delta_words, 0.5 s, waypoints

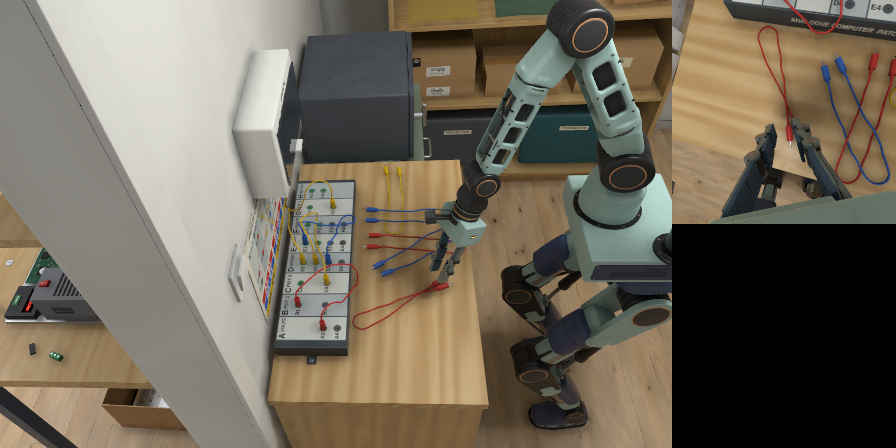R 145 1155 829, -29 95 -15, -41 2 91, 28. Base. Camera 2005, -7 75 65, 100 10 0

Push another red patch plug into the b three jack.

R left 52 down 30 near 15 tipaway 2 cw 6 tipright 1 B500500500
